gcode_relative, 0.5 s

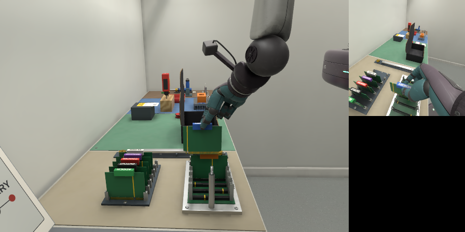R 448 32 192, 51 2 -86, 6 -100 1, 0, tips 15 36 124, 16 58 125, 7 45 63, -10 42 56, -22 42 51. Base. Camera 410 644 385, 18 -95 -27, -98 -17 -3

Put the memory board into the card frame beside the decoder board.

G91 G1 X-7.6 Y2.9 Z-37.8 A0.0 B0.0 C0.0 S0.0
